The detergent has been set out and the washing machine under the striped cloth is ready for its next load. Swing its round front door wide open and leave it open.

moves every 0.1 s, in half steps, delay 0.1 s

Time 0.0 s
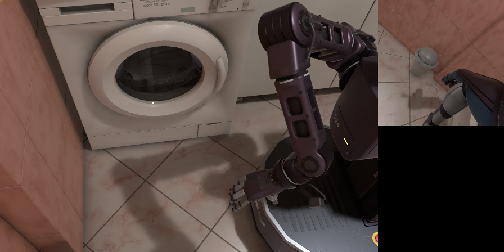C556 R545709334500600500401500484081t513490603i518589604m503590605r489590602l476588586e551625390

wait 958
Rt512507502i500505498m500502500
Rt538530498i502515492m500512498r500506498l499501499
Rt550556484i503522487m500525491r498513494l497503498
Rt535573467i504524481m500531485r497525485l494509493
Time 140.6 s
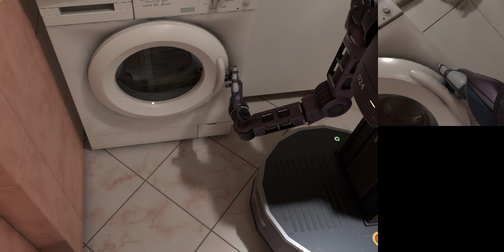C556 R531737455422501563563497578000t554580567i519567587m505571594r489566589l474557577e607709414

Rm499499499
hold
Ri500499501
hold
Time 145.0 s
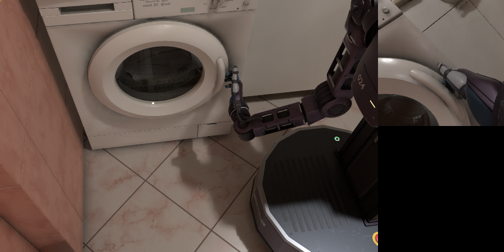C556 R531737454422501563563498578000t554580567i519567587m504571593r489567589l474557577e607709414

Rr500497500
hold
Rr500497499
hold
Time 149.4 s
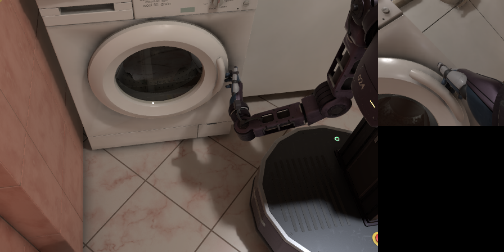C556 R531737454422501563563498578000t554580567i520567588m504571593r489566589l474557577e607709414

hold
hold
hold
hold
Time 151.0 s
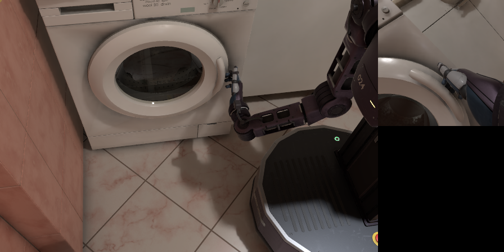C556 R531737454422501563563498578000t554580567i519567588m504571593r489566589l474557577e607709414

hold
hold
hold
Rr500495500
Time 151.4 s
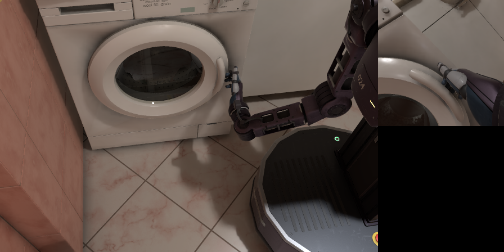C556 R531737454422502563563498578000t554580567i519567588m504571593r489566589l474557577e607709414

Ri500500501
hold
hold
Ri500499500
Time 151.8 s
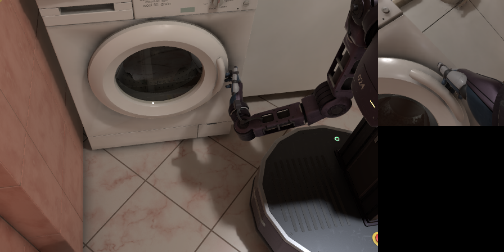C556 R531737454422502563563498578000t554580567i519568589m504571593r489566589l474557577e607709414

hold
Ri500499499
hold
R488496497501496502500
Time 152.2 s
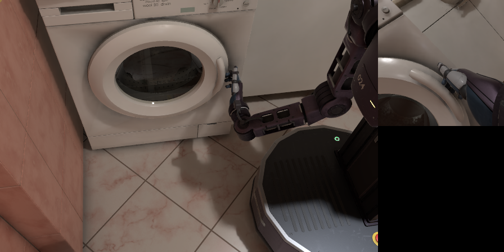C556 R531737454422502563563498578000t554580567i519568588m504571593r489566589l474557577e607709414

R492494501500492504500
R493492505498490505500
R492492506e506502519
R485494504m500494499r500497501
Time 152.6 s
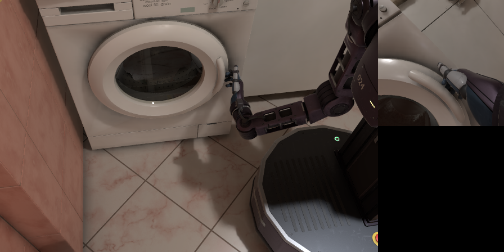C556 R531737455420501560560500580000t554580567i519567588m504568592r489564588l474557577e610709416

R478496501i500501500m500495500r500498501
R472496497m500497500r500498502
R473496494m500497501r500497501
R476496495m500496501r501496500
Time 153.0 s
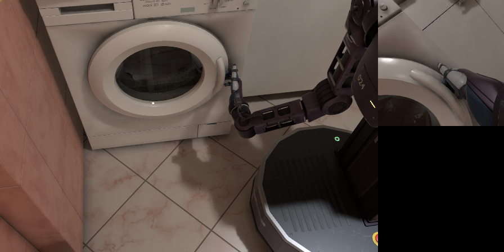C556 R530736456421501561561499579000t554580567i519569588m504570592r488568590l474557577e608709416

R476496495i500499500r501494500
R478496494m500495501r501494499
R478496490i500498501m500495502r501493499
R478496485i500497501r501492499
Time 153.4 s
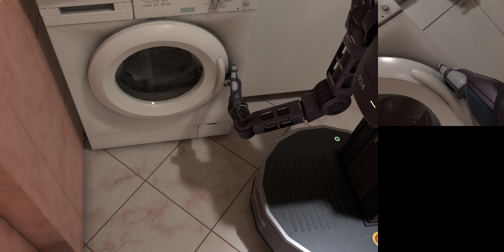C556 R530736455421501561561499579000t554580567i519570588m504571592r488569590l474557577e607709416

R481496480r501491498
R480496478i500495500
Ri500494499r501489497e492498486
Ri500492498m500491500r501487496
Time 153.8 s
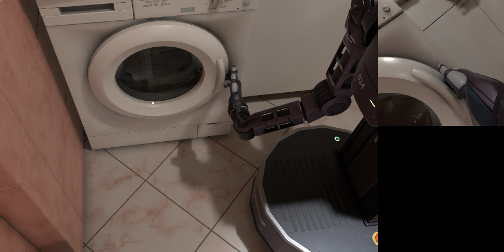C556 R529737454421501561561499579000t554580567i520572589m504574594r489572591l474557577e607709415

Rr501486496
R479496483i500490498m499490500r501485495
R480496485i500490497r501484495
Ri500489497m500489499r501483494
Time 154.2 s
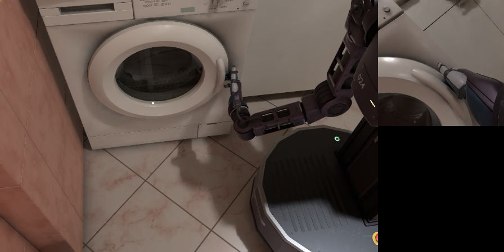C556 R529737454421501561561499579000t554580567i520572589m504574594r489571590l474557577e607709415

Ri500488496
R479496483m500489499r501482493
R479496476i499488496m500489499r501482493
R479496466i499487496m500489499r501482492
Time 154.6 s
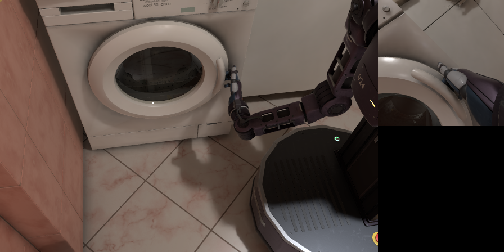C556 R530736454421501561561499579000t554580567i520571588m504572593r488570590l474557577e607709415

R477496456m500489499r501481492e487498471
R477496447i500486496m500488499r502480491e486496462
R476496445497494503500r502480491e487496464
R474496455497490503500i499487496r502481491
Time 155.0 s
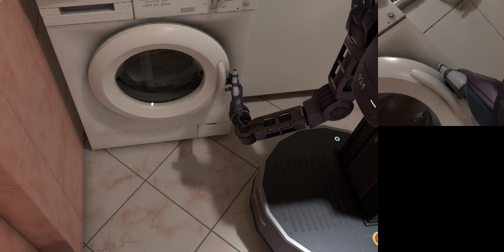C556 R530737448421501561561498579000t554580567i520568588m504569592r489567589l474557577e607709411

R473496472498486505500
R473496479500482504500m500493502
R473496483500480504500
R476496480499478503500i500491498m500493501r499503504e513502520
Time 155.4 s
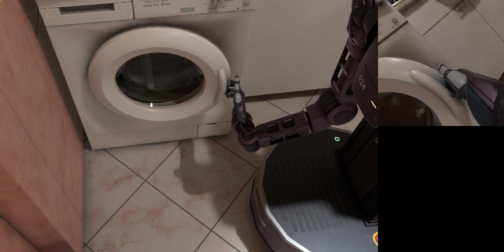C556 R531736442418501558558499582000t554580567i519566586m504570593r490550580l474557577e610708407

R479496472499474503500i500492499r499513508e515504530
R487496469499474503500i500496500r499514507e519502533
R490498467501474502500m500485499r499510503e519502529
R491498469501478502500i500506503m500482498r499508503e515500524
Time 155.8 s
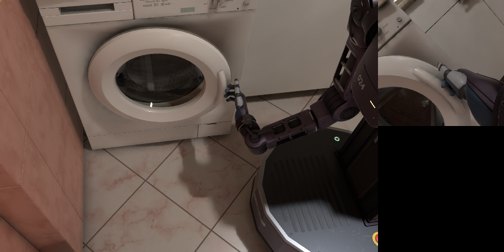C556 R531736438413501548548500587000t554580567i519557584m504578595r489560586l474557577e613709411

R492498475501480502500i500509504m500481497r499508503
Ri500509503m500480497
Rm500480496
Rm500480495r500502501
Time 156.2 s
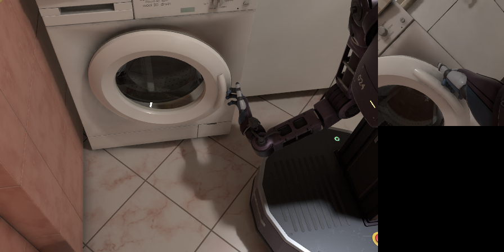C556 R532736434409501542542500591000t554580567i519566588m504576596r488568589l474557577e616709413

Rm500479494r501499500
Rm501479493r501497499
Rm501479492
R483498496m501479492r500498499
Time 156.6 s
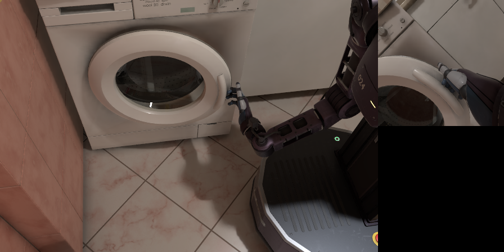C556 R532736434410501543543500590000t554580567i519567588m504574595r489567589l474557577e616709413

Rm500479492
hold
Rm500489498
Rm500495502
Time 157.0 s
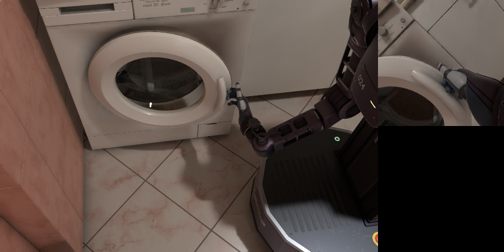C556 R532736433409501542542500591000t554580567i519567588m504557585r489566588l474557577e616709413

Rm500496503
Ri501501500m500498504
Rm500500505
Ri501501501m500502507r500500501
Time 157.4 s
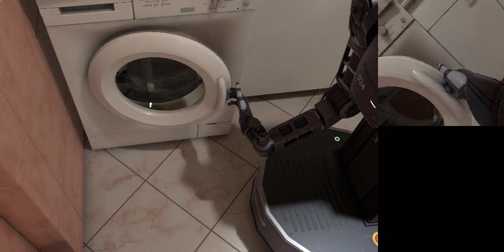C556 R532736433409501541541500591000t554580567i519567588m504557585r489566588l474557577e616709414

Rm499504508
Rm499506509
Rm499508510
Ri499500499m500509509
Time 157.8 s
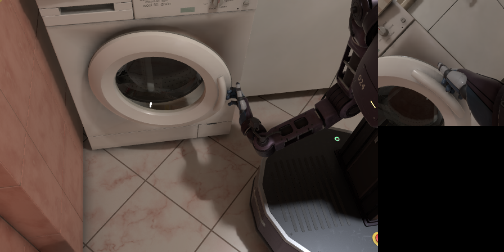C556 R532736433409501541541500591000t554580567i520568589m504561587r489566589l474557577e617709414

Rm500510509r500500499
Rm500509508
Rm499506508
hold
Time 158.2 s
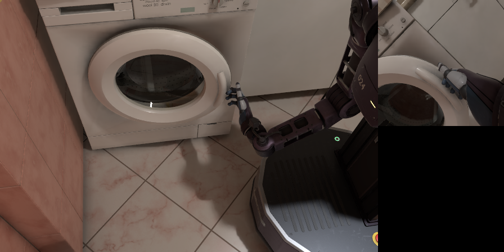C556 R531736433409501541541500591000t554580567i519568588m504574595r489566589l474557577e617709414

Rm500498499
hold
Rm501497497
Rm500497497
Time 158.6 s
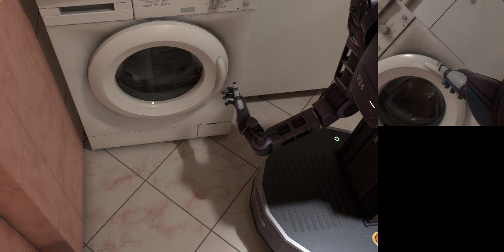C556 R530736433408500539539500592000t554580567i519568588m504573596r489566588l474557577e615709414

hold
hold
hold
hold
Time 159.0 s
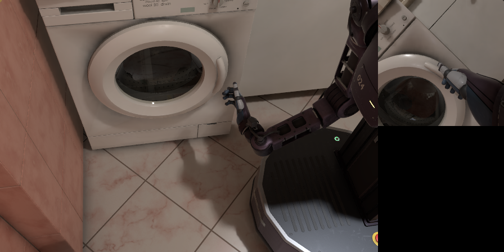C556 R530736433408500539539500592000t554580567i519568588m504571593r489566588l474557577e616709414

hold
hold
hold
hold
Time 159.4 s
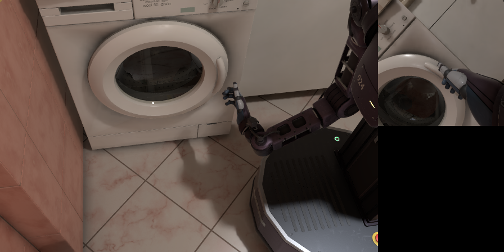C556 R530736433408500539539500592000t554580567i519568588m504571593r489566588l474557577e616709414

hold
hold
hold
hold
